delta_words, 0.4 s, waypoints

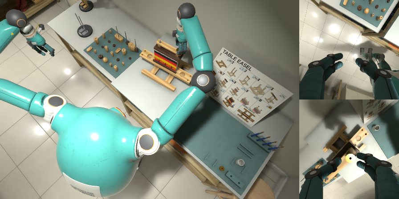R 141 801 604, 0 100 1, 21 1 -98, 36, tips 0 -27 145, 12 26 146, -12 26 146. L -562 800 579, 0 100 0, 95 0 -33, 30, tips 0 25 146, 12 -23 147, -12 -23 147. Base. Camera 1102, -2 93 36, 100 2 0

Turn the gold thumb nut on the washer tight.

R left 1 near 1 tipnear 1 ccw 55 tipright 1 close 1t500500500i500500500m500500500 L right 0 close 1t500501500i500500500m500500500
